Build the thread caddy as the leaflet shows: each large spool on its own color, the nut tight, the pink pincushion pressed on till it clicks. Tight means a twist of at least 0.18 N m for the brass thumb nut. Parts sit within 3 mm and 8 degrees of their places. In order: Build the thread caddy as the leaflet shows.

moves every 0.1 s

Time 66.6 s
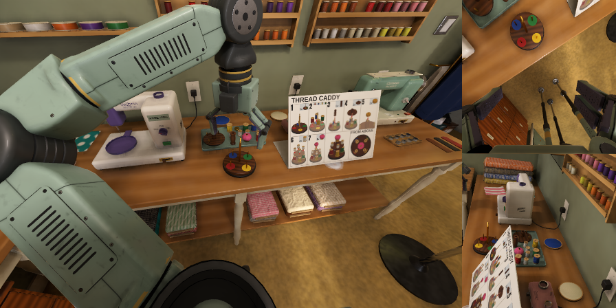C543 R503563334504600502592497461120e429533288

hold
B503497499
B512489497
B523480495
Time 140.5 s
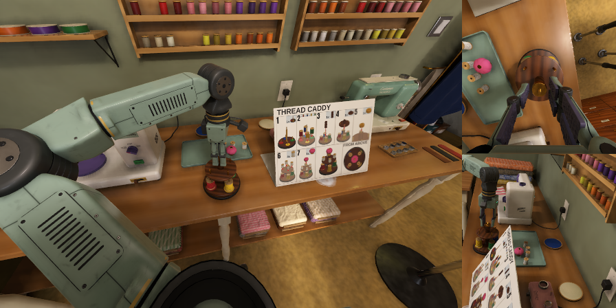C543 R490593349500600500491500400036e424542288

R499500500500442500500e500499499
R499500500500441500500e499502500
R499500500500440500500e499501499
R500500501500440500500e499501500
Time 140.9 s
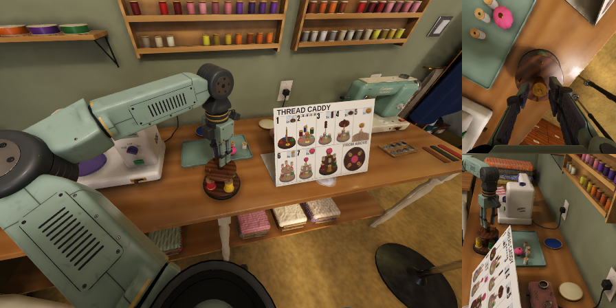C543 R490593349500600500578500438036e423543288

R499500500500440500500e499502500
R500500500500441500500e500499499
R499500499500442500500e499502500
R499500499500441500500e500497498
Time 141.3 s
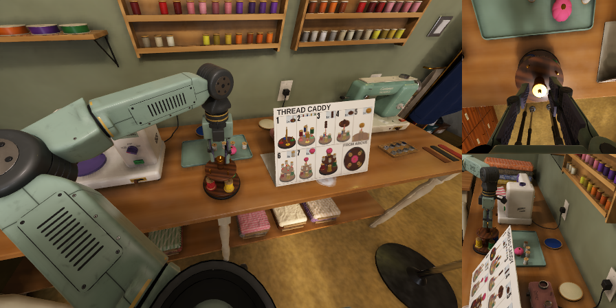C543 R489593349500600500598500521036e423543288

R500500499500440500500e500499499
R500500500500440500500e501497498
R500500500500442499500e500501500
R500500499500441500500e499501500
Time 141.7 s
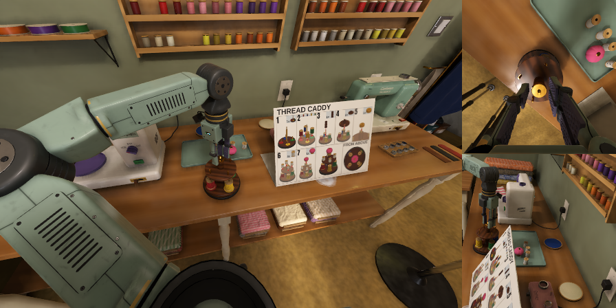C543 R489593348500600500544500590036e423542287

R500500499500445500500e500501501
R500500500500466500500
R500500500500488500464
hold
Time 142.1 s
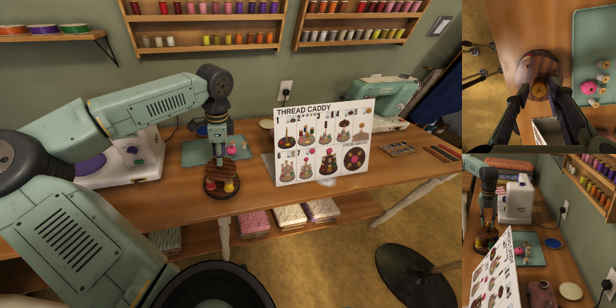C543 R489593348500600500492500600035e423542287

hold
hold
hold
hold
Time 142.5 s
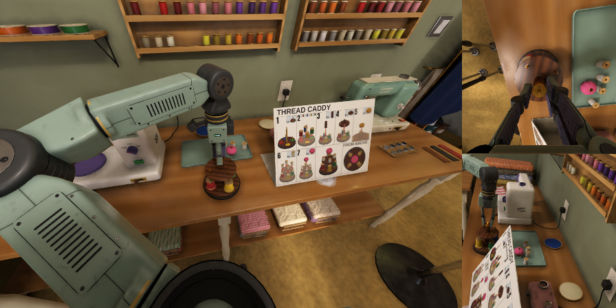C543 R489593348500600500493500600027e423542287

R500500500500504500500
R500500500500525500500
R500500500500547500500
R500500500500558500500e496526511
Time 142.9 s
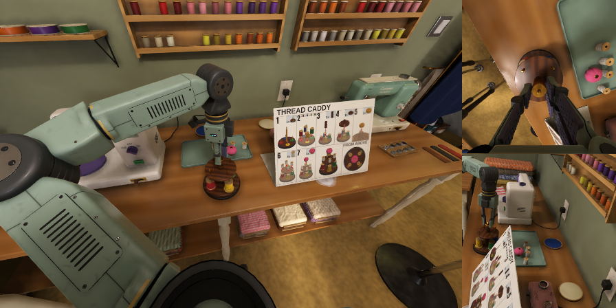C543 R489593348500600501529500596026e422546289

R500500500499558500500e498521510
R500500500499559500500e500508505
R500500500500558500500e500502501
R500500500500558500500e500499500
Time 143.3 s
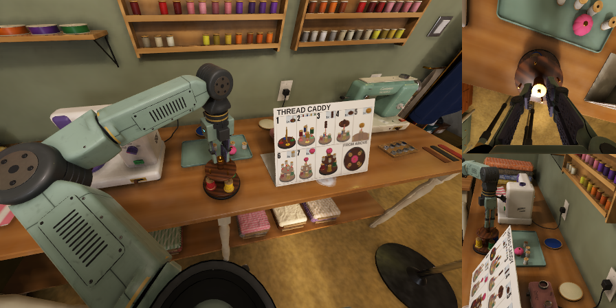C543 R489593349500600500588500548026e422551291

R500500500500558500500e500501501
R500500500500559500500e500500500
R500500500500559500500e500501500
R500500500500560500500e500498499
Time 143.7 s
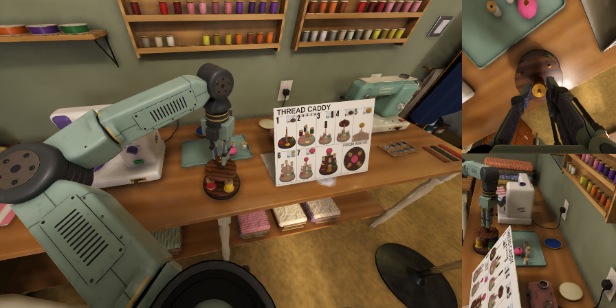C543 R490593349500600500588500452026e422551292

R500500500500559500500e500496498
R499500500501559500500e500499499
R499500500501560500500e500499499
R500500500500559500500e500501501
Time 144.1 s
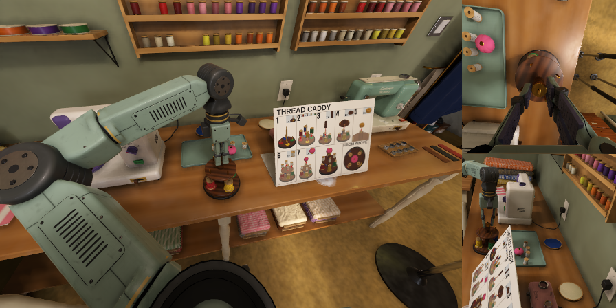C543 R490593349500600500529500404026e422551291

R500500500500558501500e500499500
R499500500501559501500e500501500
R499500500501559500500e500499499
R499500500500559500500e499501500
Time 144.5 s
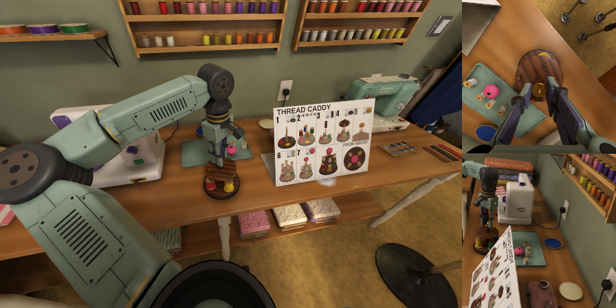C543 R490593348500600500435500424026e422551292

R499500500500558500500e500500500
R499500500500559500500e500501500
R499500500501558500500e500497498
R499500500501560500500e499503500
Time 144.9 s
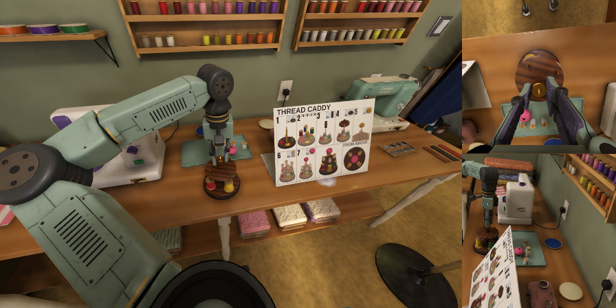C543 R490594348500600500400500501026e422551291

R499500500500556500500
R499500500500535500500
hold
hold
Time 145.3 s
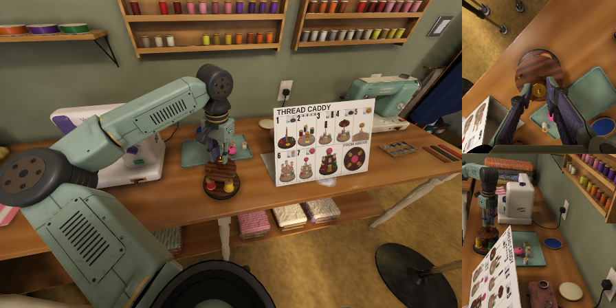C543 R490594348500600500414500552026e421555293

hold
R500500500500500500510
hold
hold
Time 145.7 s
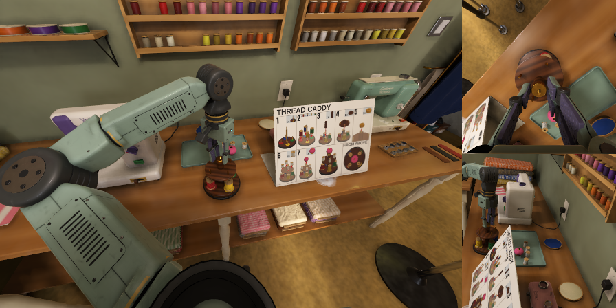C543 R490594348500600500415500552034e422555293

hold
hold
hold
R500500500500487500500
R500500500500463500500e501483493
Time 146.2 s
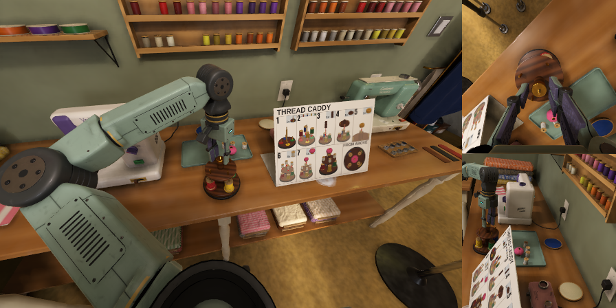C543 R490594348500600500413500550036e422554292

R501500500500447500500
R501500500500442500500
R501500501500441500500
R500500501500441500500e503486494
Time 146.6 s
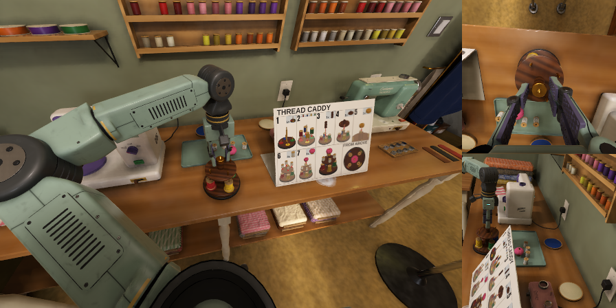C543 R490594348500600500404500474036e423544289

R500499500500442499500e502492496
R500500501500440499500e500500500
R500500501500442500500e500500501
R500500501500441500500e500501501
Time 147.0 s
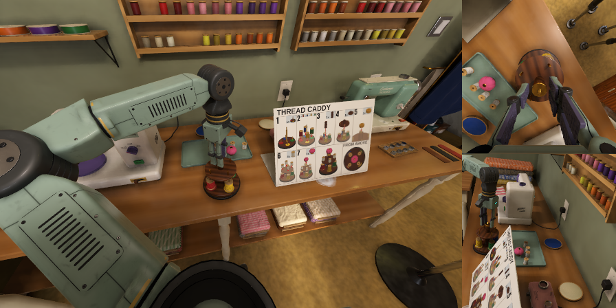C543 R490594348500600500469500405036e423543288

R499499501500441500500e500502501
R499500501500441500500e500500500
R500500500500441500500e499502500
R500500500500441500500e500499499
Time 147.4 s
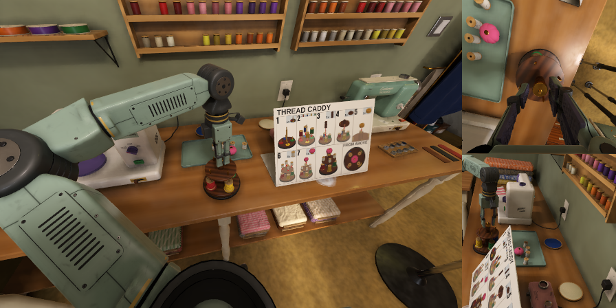C543 R490594349500600500554500416036e423543288

R499500500500441500500e499502500
R499500500500441500500e500497498
R500500500500440500500e500499499
R499500500500440500500e500499499
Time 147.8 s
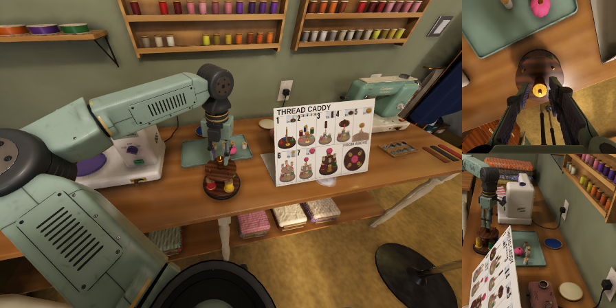C543 R489594349500600500600500490036e423542288

R500500500500442499500e499500499
R500500499500441500500e499502500
R500500499500440500500e500499499
R500500499500441500500e499502500
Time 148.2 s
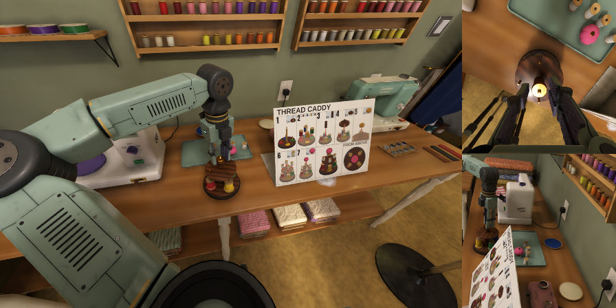C543 R489594349500600500578500563036e423542288

R500500499500442500500e500499499
R500500500500442500500e500500500
R500500500500454500500
R500500500500478499500
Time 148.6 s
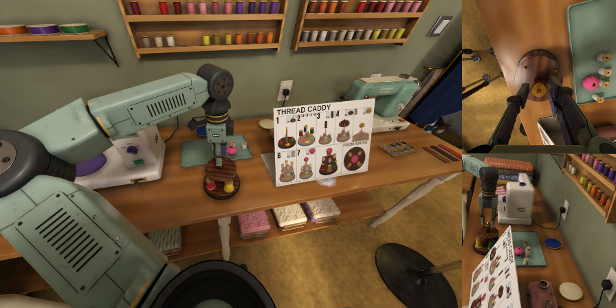C543 R489594348500600500497500600036e423542287

R500500499500495500464
hold
R500500500
hold
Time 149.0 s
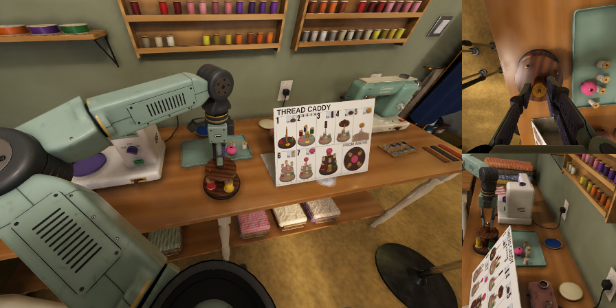C543 R489594348500600501492499600027e423541287

hold
hold
R500500500499512500500
R500500500500534500500e496517507
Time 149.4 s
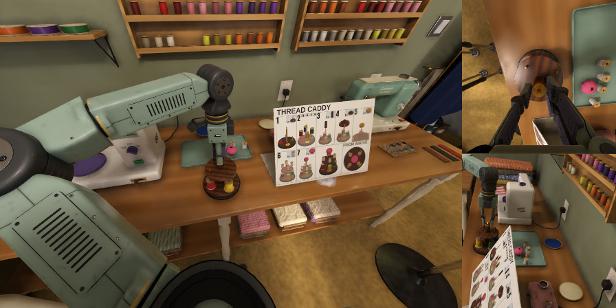C543 R489594348500600500499500600026e423542287

R499500500500549500500
R499500500500553500500
R499500500500554500500
R500500501500555500500e500507504
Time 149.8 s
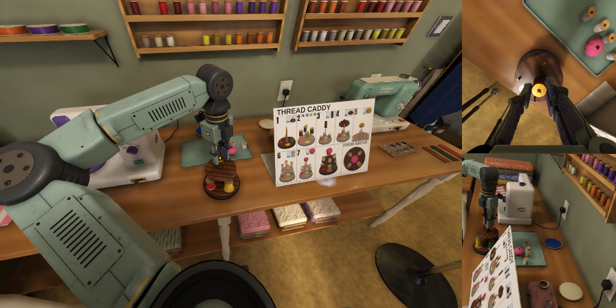C543 R489594348500600500570500572026e422551291

R500500501500554500500
R500500500500554500500e500498499
R499500500500553500500
R499500500500554500500e500499499
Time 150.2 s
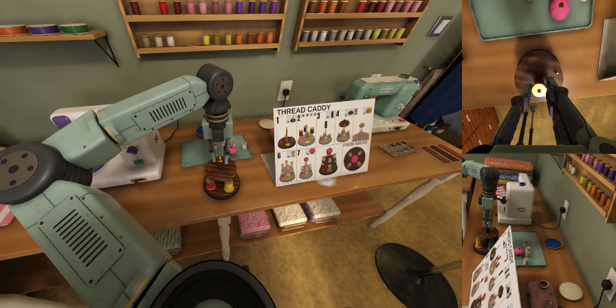C543 R490594349500600500600500498026e422552292

R500500500500554500500e500499500
R500500500500554500500e500497499
R500500500500554500500e500500500
R500500500501554500500e501497499
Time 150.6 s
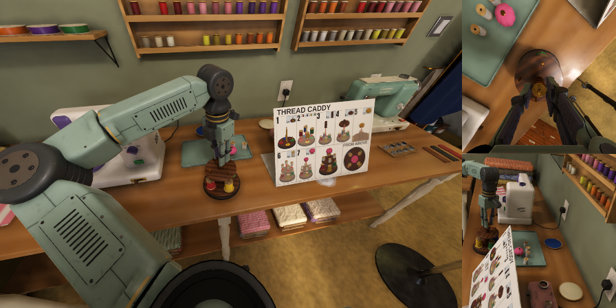C543 R490594349500600500567500426026e422551292

R500500500501554500500e500500500
R500500500501554500500e500502501
R500500500500555501500e500501501
R500500500501554501500e500500500
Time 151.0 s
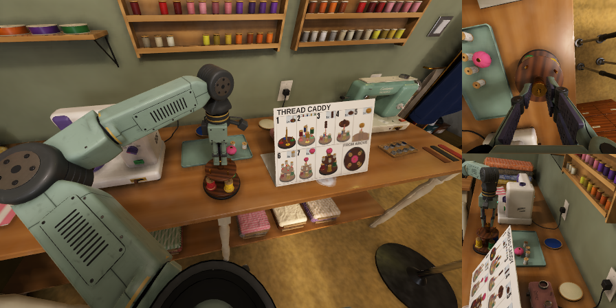C543 R490594348500600500492500400026e422552292

R500500500501554500500e500497498
R499500500500555500500e500497498
R499500500500555500500e499499498
R499500500500555500500e499506502
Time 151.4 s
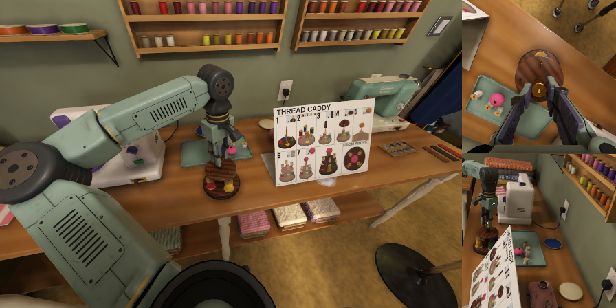C543 R490594348500600500422500438026e422551291

R500500500500541500500e499503501
R500500500500520500500
hold
hold
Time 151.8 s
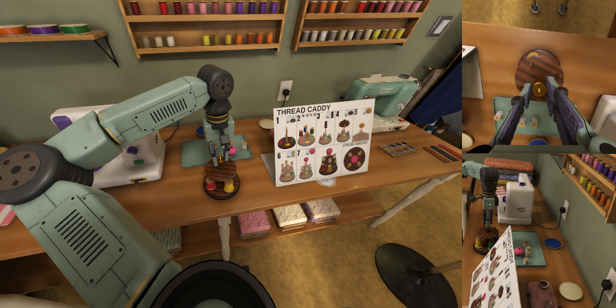C543 R490594348500600500404500470026e422552292

R500500500500501500500
hold
R500500499500508500500
R500500499500521500500e500497498
R500500499500531500500e500493496
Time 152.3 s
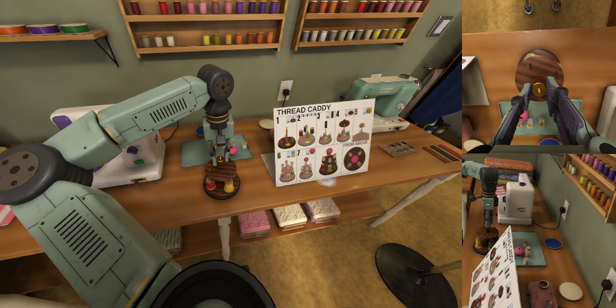C543 R490594348500600500401500484026e422552292

R499500499500534500500
R500500500500526500500
R500500501500513500500
hold
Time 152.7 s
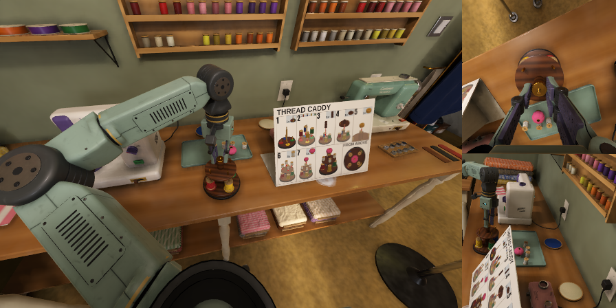C543 R490594348500600500402500520026e422553292

R500500499500501500500
hold
R500500499500501500510
hold
R499500500500500500500
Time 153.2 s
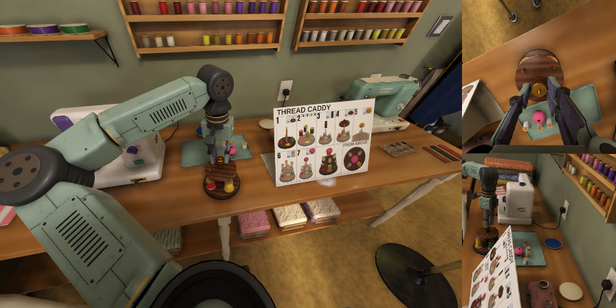C543 R490594348500600500402500521031e422553292

hold
R500500500
hold
hold
R500486500
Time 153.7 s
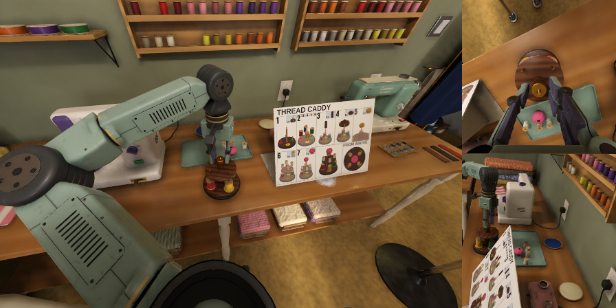C543 R490593348500600500402500521036e422553292

R500474502500498500500
R499475507498487500500
R497486512496475500500
R496495518495465500500
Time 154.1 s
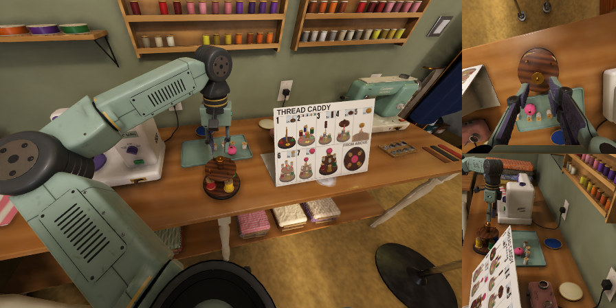C543 R489584352501600496400500494036e425547293

R495500522494458499500e511485506
R495504524494456498500
R495507524495456497500
R495508524496455496500
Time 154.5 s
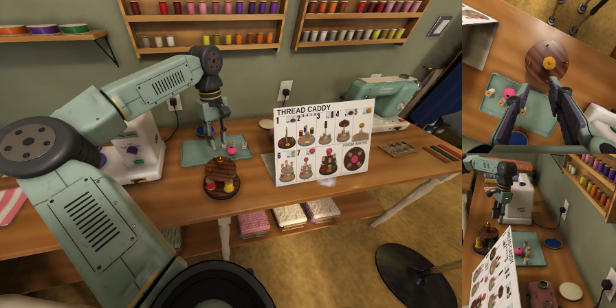C543 R487586361507599490420500441036e429543296

R495509523496454496497
R495509523497454495500
R496510523499456495500e494512500
R495511523500455495500
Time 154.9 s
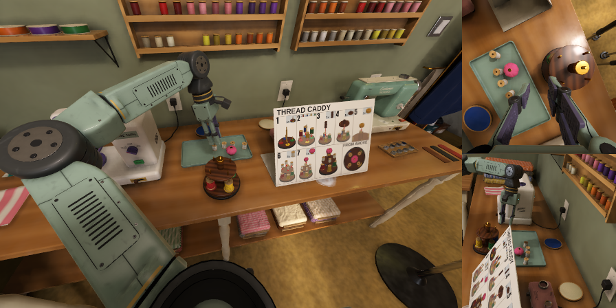C543 R485591373521598497484500401033e428545297

R495512524500454495500
R495511523501455495500
R495512523502455495500e492508493
R495513523503454494500e492508493
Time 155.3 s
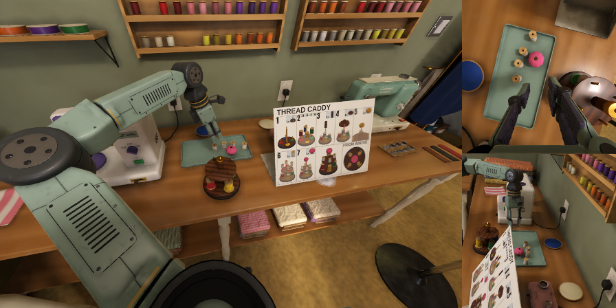C543 R482596383525596514551499414033e426546295

R495514523505455495500e495500493
R495513523506455496500e496501496
R495515523506454497500e500501501
R495519522506455498500e503505507
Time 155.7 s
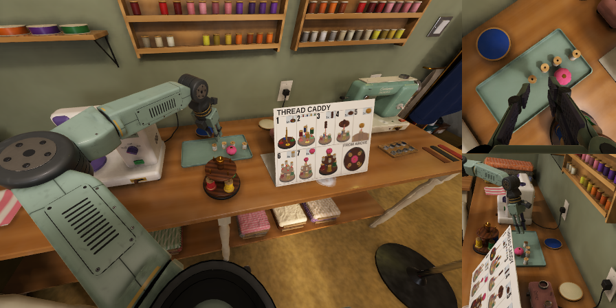C543 R480603393513593535594500465033e425548294

R495522521507457498500
R497524515505470499500
R499523506503486500500
R500516502
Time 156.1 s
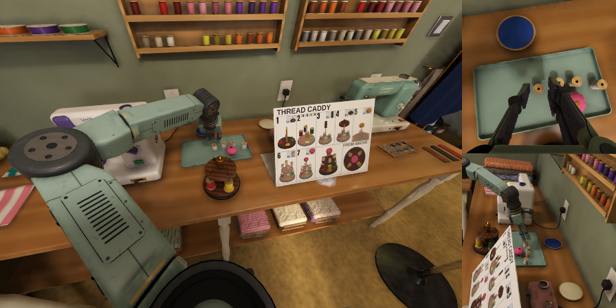C543 R479613398500590543600499502033e427549298

R500505500500499501500
hold
R500500500500500500500
R499502500
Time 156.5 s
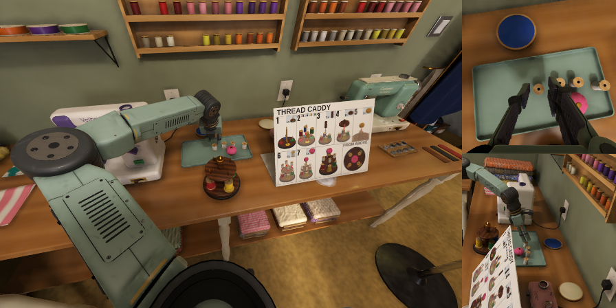C543 R479613398499590543600500503033e427549298

R500513500
R500523500
R501524500
R500518499
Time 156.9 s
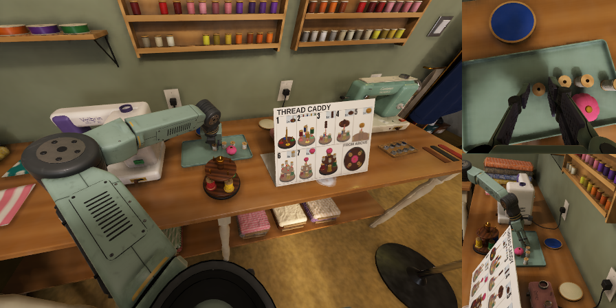C543 R479622398499590543600500502033e427552299

R500508500
hold
hold
R500500500500500500467
hold
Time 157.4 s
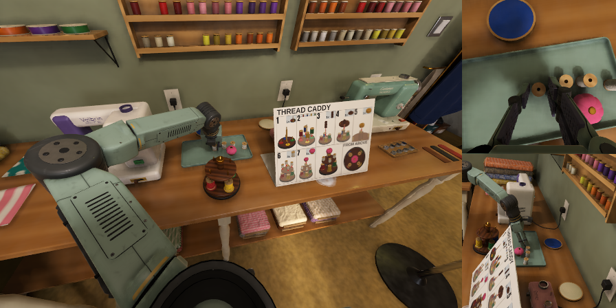C543 R479623398499590543600500502033e427553300

hold
hold
hold
hold
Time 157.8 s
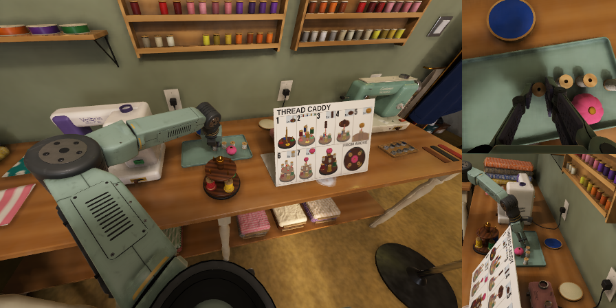C543 R479623398499590543600500502023e427553300

hold
hold
R499486500
R500472499
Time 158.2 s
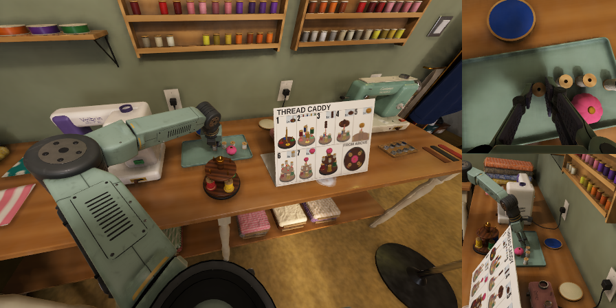C543 R479621398499590543600500502022e427553299

R501464494500497500500
R502465488500493500500e500487493
R503465474500486500500e495494490
R504465461499479500500e494496489
